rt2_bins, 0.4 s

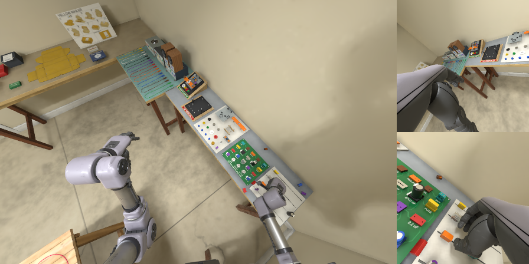R 237 -435 68, -1 -2 -100, 50 -87 1, 21, tips 15 29 124, 22 65 125, 5 65 125, -11 40 65, -27 38 59. L 428 264 373, 7 6 -100, -99 15 -5, 96, tips 15 12 123, 26 -105 124, 5 -106 125, -16 -106 122, -40 -102 103. Base. Head -6 64. Camera 221 -6 930, 43 -4 -90, -10 -100 0

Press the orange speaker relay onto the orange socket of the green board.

0 129 128 126 131 125 126 193 128 127 129 128 129 128 128 129 128 128 129 128 128 127 128 128 128 128 128 128 128 0 128 128 128 128 128 128 128 128 128 128 128 128 128 128 128 128 128 128 128 128
